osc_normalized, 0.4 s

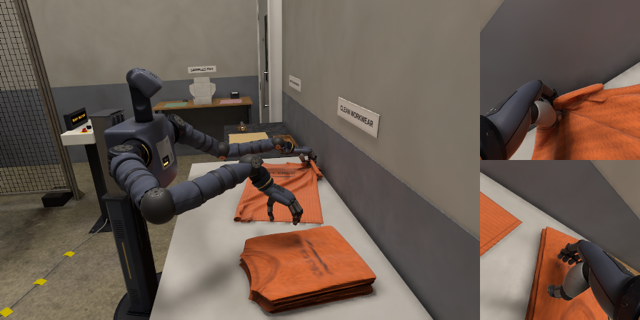R 610 -221 948, 0 0 -100, 100 1 0, 60, tips 15 9 124, 21 84 125, 4 84 125, -12 85 122, -28 87 109. L 742 452 868, 42 9 -90, -88 -19 -43, 3, tips 15 -42 124, 21 -59 126, 4 -60 126, -13 -52 122, -28 -54 110. Base. Camera 635 -1105 1499, -17 92 -36, 99 16 -5

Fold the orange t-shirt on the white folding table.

[0.000, 0.000, 0.000, 0.000, 0.000, 0.000, -0.26, 0.000, 0.000, 0.000, 0.000, 0.000, 0.000, 0.000, 0.000, 0.000, 0.000, 0.000, 0.000, 0.000, 0.000, 0.000, -0.017, 0.003, 0.044, 0.057, -0.254, 0.000, 1.00, 0.000, 0.000, 0.000, 0.000, 0.000, 0.000, 0.000, 0.000, 0.000, 0.000, 0.000, 0.000, 0.000, 0.000, 0.000, 0.000, 0.000, 0.000]
